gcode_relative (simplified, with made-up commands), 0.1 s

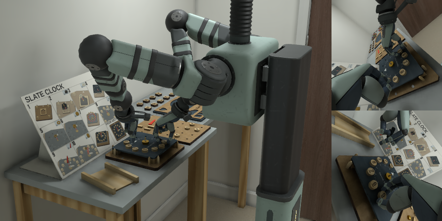R 345 -60 50, 0 -1 -100, 95 30 0, 16, tips 13 25 104, 19 54 105, 6 54 105, -9 36 49. L 394 79 97, 1 0 -100, -34 94 0, 0, tips 18 -37 67, 15 -40 104, 5 -36 62, -8 -34 55. Base. Camera -424 1337 741, 45 -83 -34, -88 -48 0

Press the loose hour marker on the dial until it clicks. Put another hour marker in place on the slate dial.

T1 G91 G1 X0.0 Y0.0 Z0.0 A0.0 B0.0 C0.0 S14.8
T1 M100 (thumb) 0.0 -2.0 0.5
T1 M100 (index) 0.2 1.7 0.3
T1 M100 (middle) 0.0 1.5 0.4
